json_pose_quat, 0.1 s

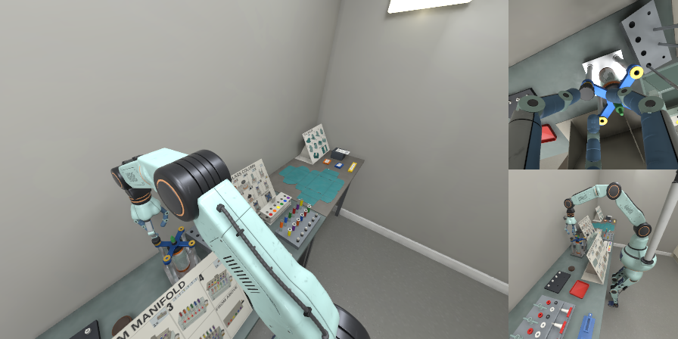R 603 76 263, 0 0 -100, -80 -60 -1, 39, tips 0 -28 146, 24 14 146, -24 14 147. Base. Camera 29 144 804, 57 -63 -53, -74 -67 0
{"arm": {"position": [0.603, 0.076, 0.263], "rotation": [0.002, -0.894, 0.447, -0.001], "gripper": 0.039, "thumb": [0.000, -0.028, 0.146], "index": [0.024, 0.014, 0.146], "middle": [-0.024, 0.014, 0.147]}, "base": [0.000, 0.000, 0.000]}

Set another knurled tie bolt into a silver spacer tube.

{"arm": {"position": [0.602, 0.056, 0.266], "rotation": [-0.002, -0.968, 0.252, 0.001]}}
